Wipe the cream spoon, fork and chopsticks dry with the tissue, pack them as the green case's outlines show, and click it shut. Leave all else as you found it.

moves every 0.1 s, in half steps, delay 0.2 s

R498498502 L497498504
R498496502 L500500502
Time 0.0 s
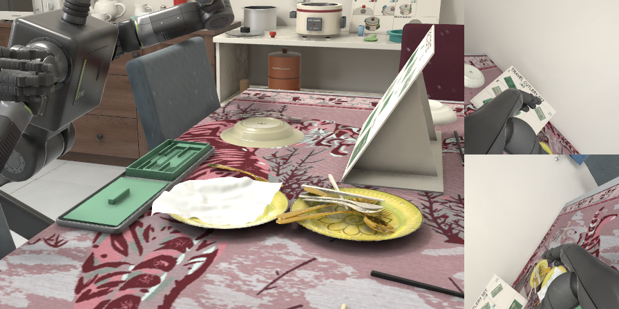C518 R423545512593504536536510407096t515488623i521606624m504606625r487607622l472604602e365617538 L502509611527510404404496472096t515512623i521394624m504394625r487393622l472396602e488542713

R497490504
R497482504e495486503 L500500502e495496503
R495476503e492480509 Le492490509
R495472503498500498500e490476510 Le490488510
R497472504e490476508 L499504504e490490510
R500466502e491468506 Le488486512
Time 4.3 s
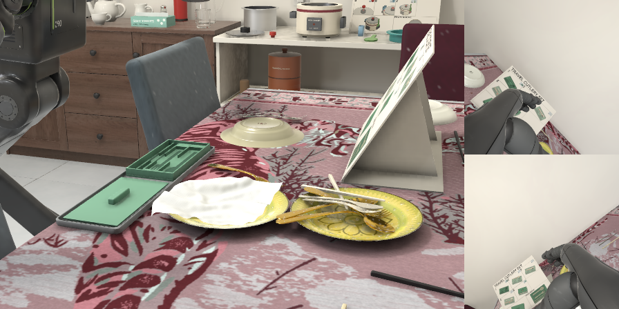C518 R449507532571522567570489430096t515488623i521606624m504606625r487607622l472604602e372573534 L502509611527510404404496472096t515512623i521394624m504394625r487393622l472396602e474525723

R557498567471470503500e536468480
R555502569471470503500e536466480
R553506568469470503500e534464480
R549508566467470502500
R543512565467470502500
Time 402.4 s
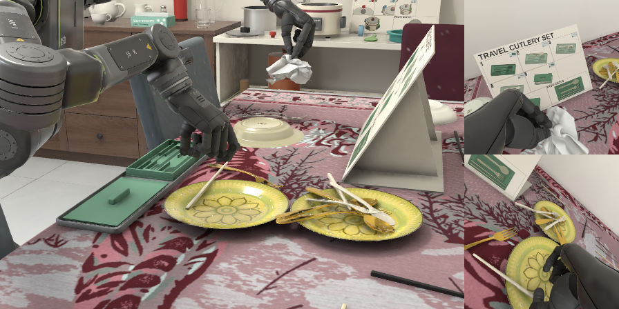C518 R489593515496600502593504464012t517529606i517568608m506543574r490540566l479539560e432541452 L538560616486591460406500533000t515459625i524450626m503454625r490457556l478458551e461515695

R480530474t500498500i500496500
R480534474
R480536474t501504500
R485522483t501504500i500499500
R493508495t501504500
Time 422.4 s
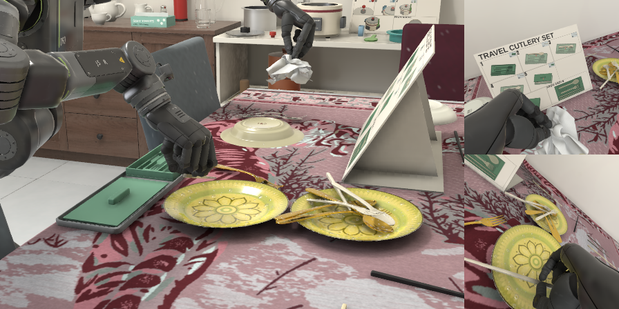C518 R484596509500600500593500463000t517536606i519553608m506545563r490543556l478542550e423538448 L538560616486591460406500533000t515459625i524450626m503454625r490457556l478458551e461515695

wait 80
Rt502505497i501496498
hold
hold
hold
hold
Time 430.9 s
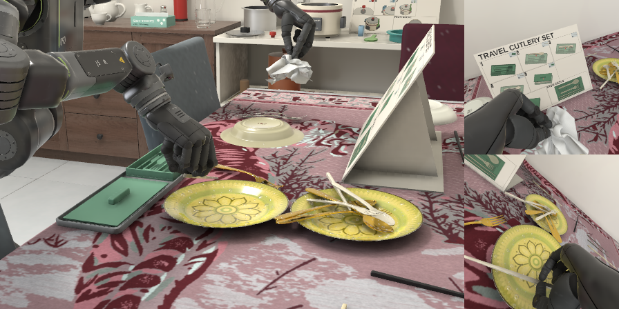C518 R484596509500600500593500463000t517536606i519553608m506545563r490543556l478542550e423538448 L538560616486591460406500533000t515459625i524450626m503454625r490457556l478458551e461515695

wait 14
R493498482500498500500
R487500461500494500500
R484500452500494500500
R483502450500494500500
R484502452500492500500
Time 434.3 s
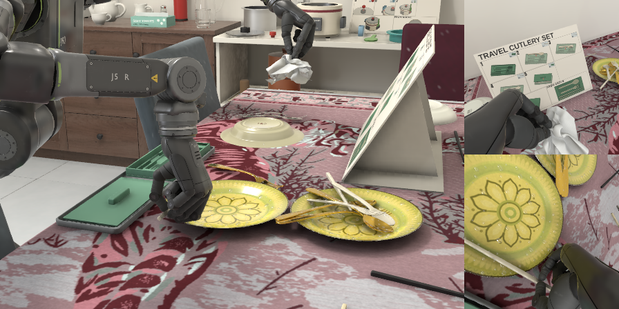C518 R474602480438578502574559467000t518536606i520553608m506545563r490543556l478542550e420534447 L538560616486591460406500533000t515459625i524450626m503454625r490457556l478458551e461515695

R497504495512506535500
R496504497510506532500e538512515
R498506500509504520500
R500506500507502507500
R498506500506500501500t500504499
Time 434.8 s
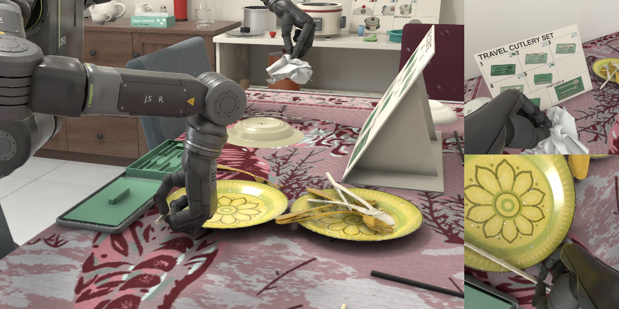C518 R474603480419558513552580470000t518536606i520553608m506545563r490543556l478542550e429538450 L538560616486591460406500533000t515459625i524450626m503454625r490457556l478458551e461515695

R498506502504500499500t500502499i500497498m500500501r500499501l500500501
Rm500499503r500499503l501499503
Rr500499503
Rm500499503r500499503
hold
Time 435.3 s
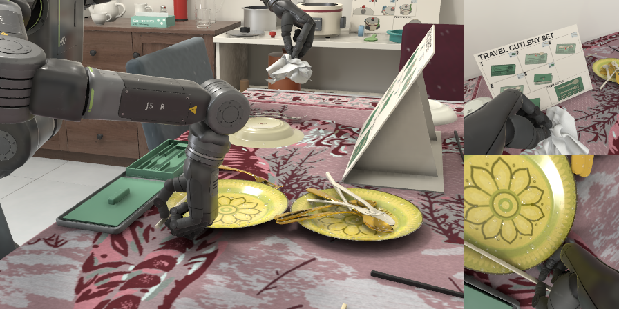C518 R474605480419557515552581473000t518535606i519553608m506544565r490542558l479541553e429538450 L538560616486591460406500533000t515459625i524450626m503454625r490457556l478458551e461515695

hold
hold
Rt500503499m500500501r500500501l500500501
hold
hold
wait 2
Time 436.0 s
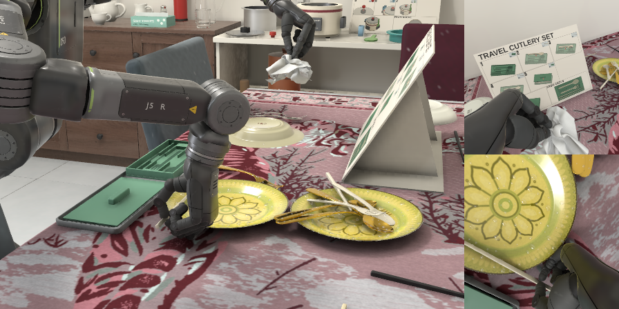C518 R474605480419557515552581473000t518535606i519553608m506544568r490541560l478541554e429538450 L538560616486591460406500533000t515459625i524450626m503454625r490457556l478458551e461515695

hold
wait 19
R502498500
R504498501
hold
hold
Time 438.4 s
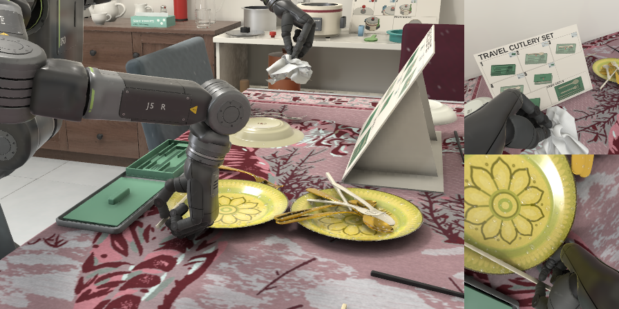C518 R474605479419557515552581473000t518535606i519553608m506544568r490542560l478541554e429539450 L538560616486591460406500533000t515459625i524450626m503454625r490457556l478458551e461515695

R500498500
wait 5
R502498500t499502499i500499500
R508496499t500501500
R513492498t500499500i500501500
R513490496t501498500
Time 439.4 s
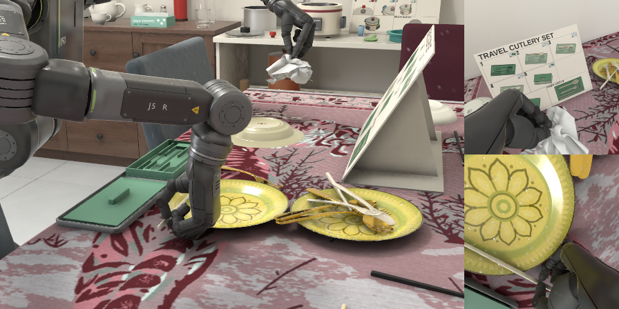C518 R475605479419557515552581473000t517536606i519553608m506544568r490542560l478541554e430539450 L538560616486591460406500533000t515459625i524450626m503454625r490457556l478458551e461515695

R513486496t501497500i500503500
R511482496500498498500t500497500i499504500
R505478497497496485500i499507500m500500503r500500502l500500502
R496474497493496470500t499500500m500500502
R488470500493494462500m500500502r500500503
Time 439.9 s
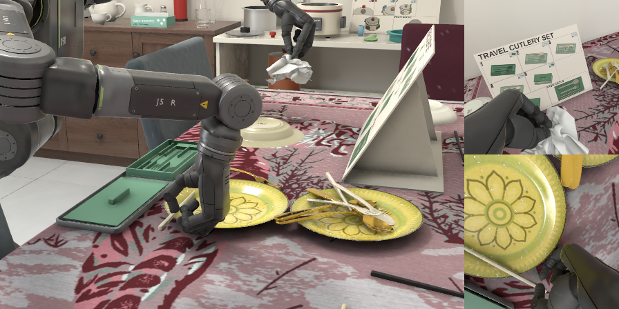C518 R479601478421560514556579473003t518532606i519557608m506544568r490541561l478541555e430538450 L538560616486591460406500533000t515459625i524450626m503454625r490457556l478458551e461515695

R486470501493494462500t500501500m500500502l500500502
R487472502493494462500r500500502
R490474500495494462500m500500502r500500502
R490472500495494462500m500500502
R488472500492494464500m500500502r500499501l500499501
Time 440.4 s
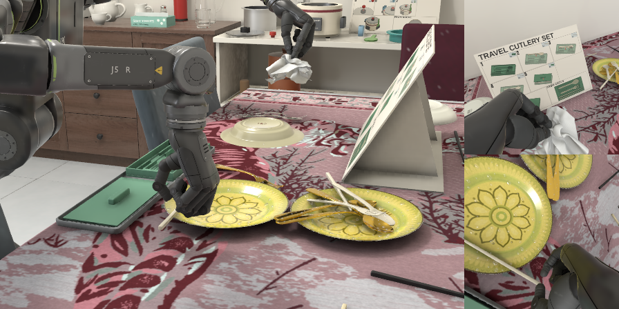C518 R477596477446584505580553472004t518533606i518561608m507544572r490541564l478540558e414530445 L538560616486591460406500533000t515459625i524450626m503454625r490457556l478458551e461515695

R486474500492494464500m500500502r500499501
R488476500494496466500
R492484501496498477500l501500501
R495492503l501500501
hold
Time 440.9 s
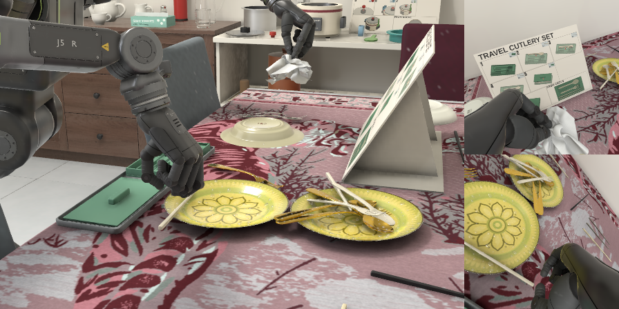C518 R475590477473596498593526474004t518533606i518561608m507543574r490540566l478539559e400521443 L538560616486591460406500533000t515459625i524450626m503454625r490457556l478458551e461515695

R500498500
hold
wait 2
Rt500500501i500501501
Rt500494508i499509510m499501508
Rt500481516i500524517m498512532
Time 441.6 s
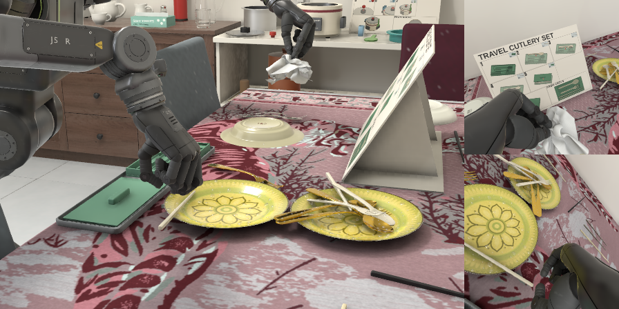C518 R475590477473596498593526474004t518533606i518561608m507544574r490540566l479539560e399521443 L538560616486591460406500533000t515459625i524450626m503454625r490457556l478458551e461515695

Rt499466517i503537515m499540548
Rt498463509i504531506m500554540
Ri505517500m502550520
Rt498486498i504508498m502529503
hold
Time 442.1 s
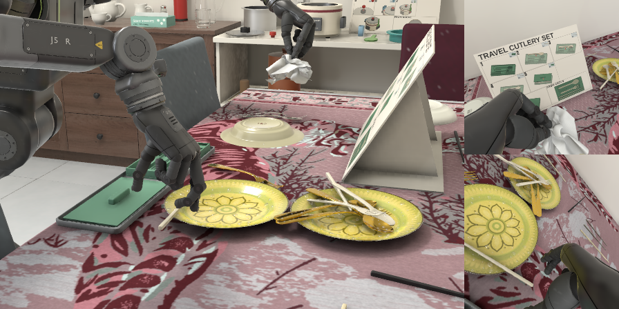C518 R475590477473596498593526474089t516493624i521600626m506594626r490540566l479539560e399521443 L538560616486591460406500533000t515459625i524450626m503454625r490457556l478458551e461515695

Rm500505499
Rt500499500m500502500
hold
hold
hold
hold
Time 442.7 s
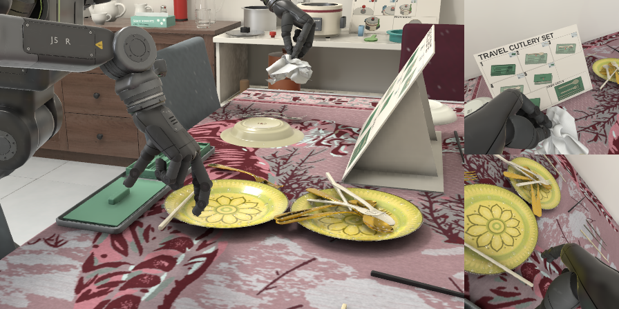C518 R475590477473596498593526474096t515488623i524606624m507607625r490540566l479539560e399521443 L538560616486591460406500533000t515459625i524450626m503454625r490457556l478458551e461515695

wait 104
R496514501499496486500t500504501i500495501m500497500
R491528503497494471500t500509501i500489501m500492500
R487534504498494463500t500513501i500486501m500488500
R487530504498494465500t500513501i500488500m500488500
R489520504500494478500i500488500m500488500
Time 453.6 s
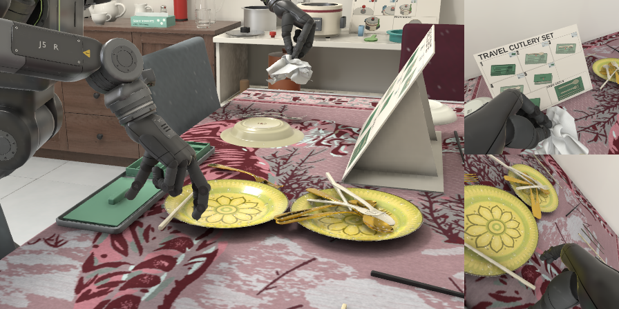C518 R475595477489599496597509476088t515495624i524595625m507599625r490540566l479539560e394517444 L538560616486591460406500533000t515459625i524450626m503454625r490457556l478458551e461515695

Ri500488500m500488500
Rt500502498i500488500m500488500
Rt500507499i500488500m500488500
Rt500510500i500488500m500488500
Rt500511500i500488500m500488500
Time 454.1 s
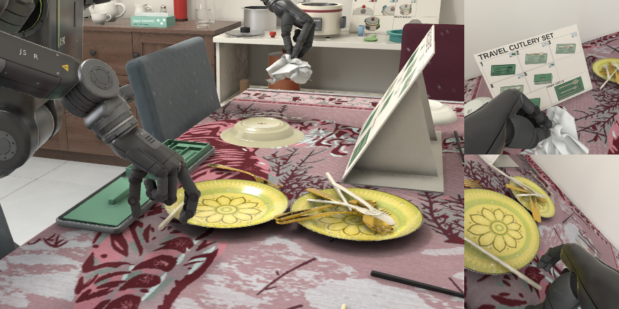C518 R474598477499600496598500479057t515506625i524577625m506580625r490540566l479539560e391515444 L538560616486591460406500533000t515459625i524450626m503454625r490457556l478458551e461515695

Rt500511500i500494500m500488500
R502498502t500511500i500494500m500495500
Rt500511500m500495500
R500496502i500499500m500499500
Rt500503499i500497499m500495499r500500499l500500499
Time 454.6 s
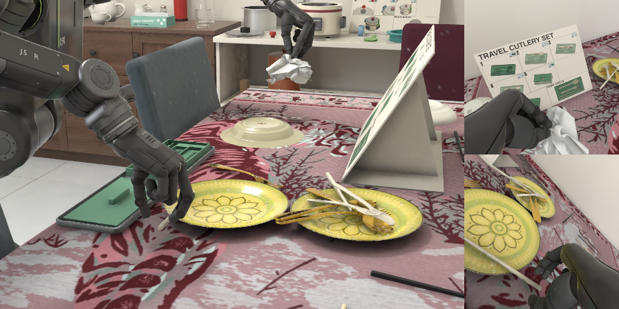C518 R474598477499600496598500479027t515523625i524564626m506567625r490540566l479539560e392516444 L538560616486591460406500533000t515459625i524450626m503454625r490457556l478458551e461515695

Rt500502500i500499500m500498500r499500500l500499500
Rt500502500i500499500m500499500
Rt500506499i499498500m500499500r500500499l500500499
Rt500501500i500501500m499500500r501500500l501500500
Rt500502500i500501500m499500500
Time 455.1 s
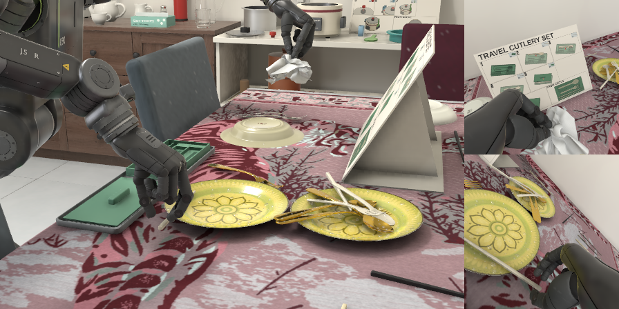C518 R474598477499600496598500479019t515529624i524562625m506563625r490540566l478539559e391515444 L538560616486591460406500533000t515459625i524450626m503454625r490457556l478458551e461515695

Rm500501500r500500501l500500501
hold
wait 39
R499506504498500500500
R499514508496502501500
R499516508
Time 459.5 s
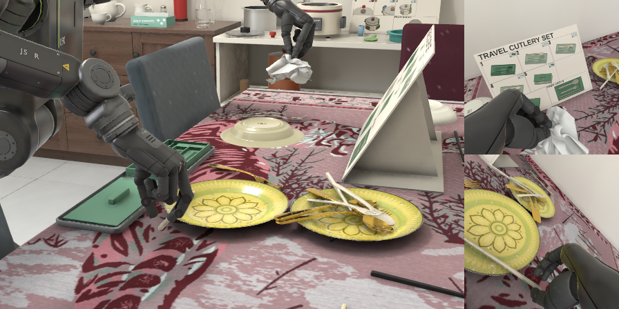C518 R474598477499600495598500479018t515531624i524563625m506564625r490540566l478539560e392516444 L538560616486591460406500533000t515459625i524450626m503454625r490457556l478458551e461515695

R499514504
R498512502
R498510502
hold
hold
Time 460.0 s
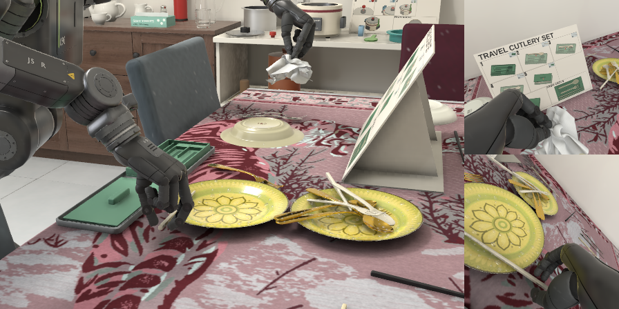C518 R474602478498600494598500478018t515531624i524563625m506564625r490540566l478539560e395518444 L538560616486591460406500533000t515459625i524450626m503454625r490457556l478458551e461515695

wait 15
Rt500505500i500495500m500495500
hold
Ri500495500m500495500
Rt500504500i500495500m500495500
Rt500504500i500495500m500495500
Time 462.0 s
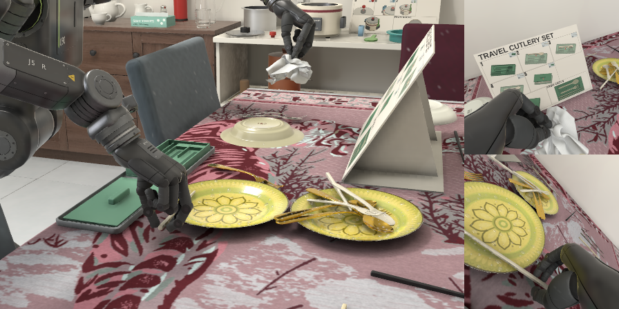C518 R474603478498600494598500478010t515535624i524559625m506560625r490540566l478539560e395518444 L538560616486591460406500533000t515459625i524450626m503454625r490457556l478458551e461515695

Rt500504500i500494500m500495500
Rt499500500i500499500m500495500
Rt500506498i499497499m500498499r500500499l501500499
Rt501514495i498495497m499496497r500500497l501500497
Rt502520492i498492496m499494495
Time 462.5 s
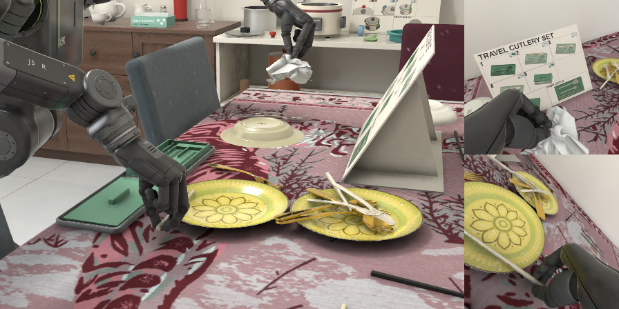C518 R474603478498600494598500478004t515535625i524555626m506554626r490540566l478539560e395518444 L538560616486591460406500533000t515459625i524450626m503454625r490457556l478458551e461515695

Rt502518493r500500497l501500497
Ri498491497m500492496r500500497l501500497
Rt502516494
Rr500500497l500500498
Rr500500497l500500498
